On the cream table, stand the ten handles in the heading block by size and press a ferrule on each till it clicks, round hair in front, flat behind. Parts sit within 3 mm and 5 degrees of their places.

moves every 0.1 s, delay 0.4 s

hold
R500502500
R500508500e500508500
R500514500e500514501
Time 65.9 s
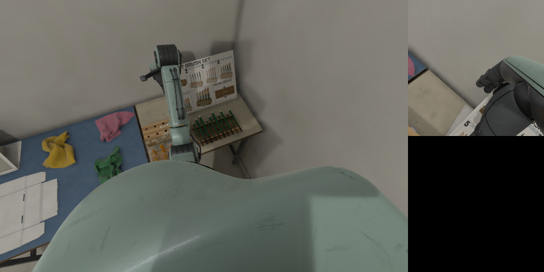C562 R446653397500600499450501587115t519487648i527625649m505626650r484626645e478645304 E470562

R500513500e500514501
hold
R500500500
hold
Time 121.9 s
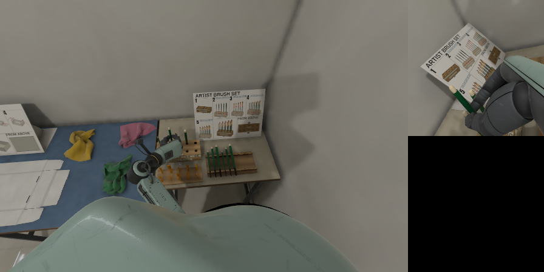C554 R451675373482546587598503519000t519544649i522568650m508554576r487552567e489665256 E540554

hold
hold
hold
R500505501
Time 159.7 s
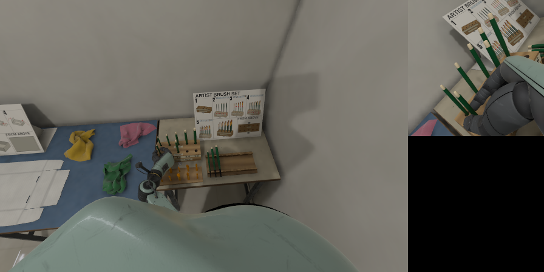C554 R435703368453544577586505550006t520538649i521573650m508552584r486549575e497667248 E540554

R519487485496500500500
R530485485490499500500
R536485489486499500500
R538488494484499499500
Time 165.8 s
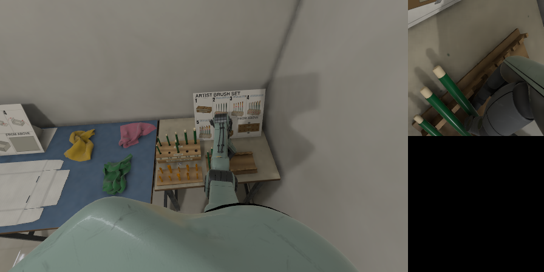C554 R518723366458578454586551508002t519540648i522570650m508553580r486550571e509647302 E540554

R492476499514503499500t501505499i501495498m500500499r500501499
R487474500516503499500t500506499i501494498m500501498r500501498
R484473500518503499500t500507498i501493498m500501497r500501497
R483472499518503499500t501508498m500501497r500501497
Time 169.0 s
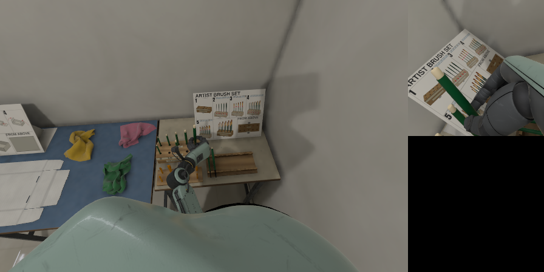C554 R485682373474542587596504527002t519540649i521570650m509553580r486550571e507667235 E540554

hold
hold
R500500500
hold
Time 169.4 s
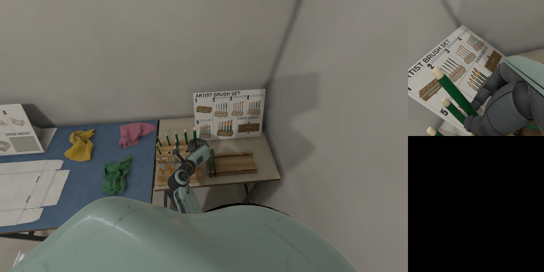C554 R485687373474542587596504527002t519540649i521570650m509553581r486550572e507667235 E540554

R500502500
R500507500
R500515500
R500524500
R500527500
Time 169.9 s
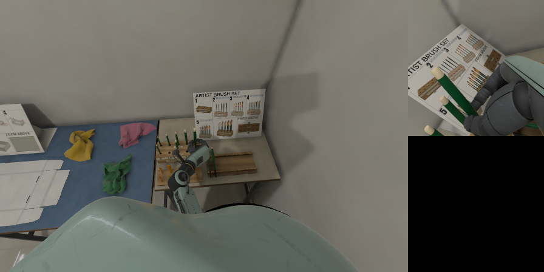C554 R485688373474542587596504527002t519540649i521570650m509553581r486550572e507667235 E540554

R500524500
R500517500t500503499
R500511499
R500507500t500502500i500498500
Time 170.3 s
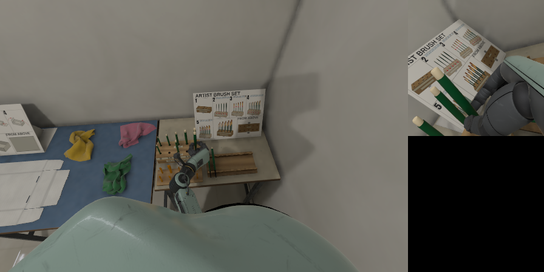C554 R485697373474542587596503527002t519540649i521570650m509553581r486550572e506667235 E540554

Rt501500500i500499500
Rt500499500i500501500
hold
Rt500499500i500501500
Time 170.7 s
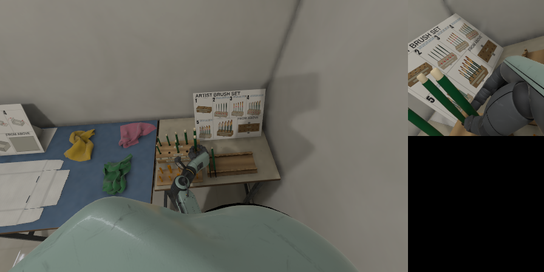C554 R485703373474542587596503527003t519540649i521570650m509553581r486550572e506667236 E540554

Rt501498500i500502500
Ri500502500
Rt500498500i499503500m500500502r500499502
Rt500499500m500499504r500499505
Ri500502500m499499506r500499505
R501498497r500500504
R503494490i500501500
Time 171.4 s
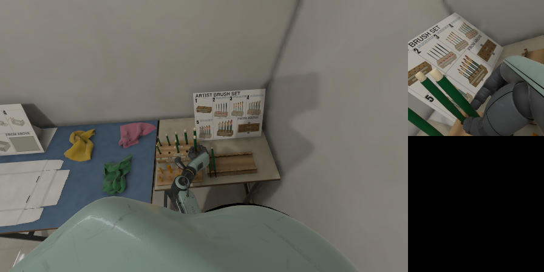C554 R485703373474542587596503527007t519537649i521573650m509553582r487549573e506667236 E540554

R506492486497500500500m500501502r500500502
R510492485491499501500
R511493489487498501500t500502500i500498500
R510498496484497500500t500504499
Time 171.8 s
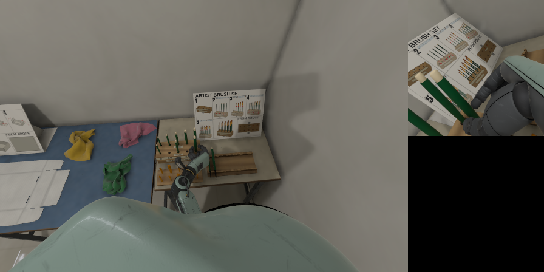C554 R486701371475542587596503527008t519537649i521575650m508552588r487548578e507667234 E540554

R509501501482497500500t500501500i499500500
R508502503482497500500t500501500i500499500
R508503503482497500500t500504499i500496499m500500499r500500499
R508503503482498500500t500499500i500500501m500500501r500501500
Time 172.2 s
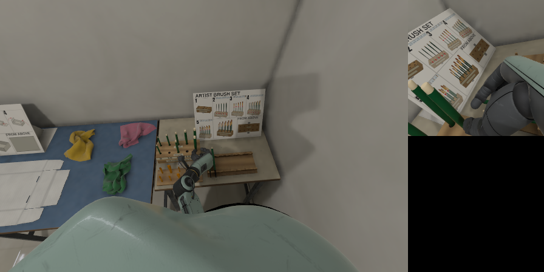C554 R490700366472557577596509528006t520538648i521574650m508553589r487548580e508667231 E540554

R508503503482498500500t500499500i500501500r500500501
R508504503482497500500t500498501r500500501
R509504503482497500500
R509504504482497500500
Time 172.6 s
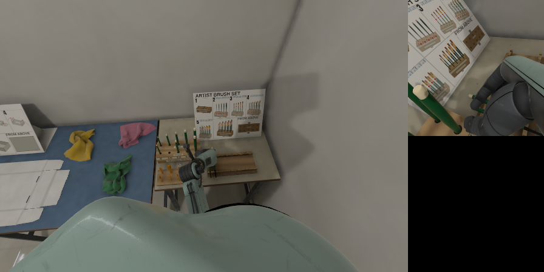C554 R493702366468575558594518528003t520541648i521572650m508553589r487549579e504667239 E540554

R509504504482497500500
R509505503482497500500
R509505504482497500500
R509505504482497500500
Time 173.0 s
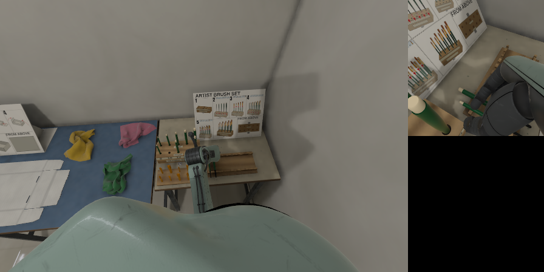C554 R497704367466588534593526526006t519539649i521574650m508553590r487549580e502667252 E540554

R510506504482498500500
R510507503482497500500
R510508504482497500500
R511509504482497500500
